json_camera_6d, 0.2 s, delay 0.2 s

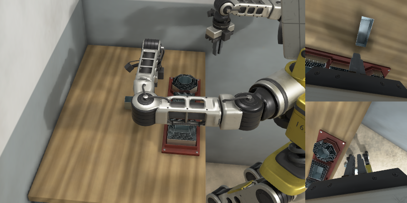R 265 -207 1569, -1 73 68, 81 -39 44, 9. L -3 -36 1474, 0 74 68, 5 -67 74, 0. Base. Camera 1065, 1 -73 -68
{"right": {"position": [0.265, -0.207, 1.569], "rotation": [-0.588, -0.553, 0.590, 0.809, -0.392, 0.438], "gripper": 0.009}, "left": {"position": [-0.003, -0.036, 1.474], "rotation": [-0.999, -0.034, 0.039, 0.052, -0.675, 0.736], "gripper": 0.000}, "base": [0.000, 0.000, 0.000]}

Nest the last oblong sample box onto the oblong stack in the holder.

{"right": {"position": [0.265, -0.207, 1.569], "rotation": [-0.588, -0.553, 0.591, 0.809, -0.392, 0.438], "gripper": 0.009}, "left": {"position": [-0.067, -0.035, 1.493], "rotation": [-0.999, -0.027, 0.019, 0.032, -0.678, 0.734], "gripper": 0.000}, "base": [0.000, 0.000, 0.000]}
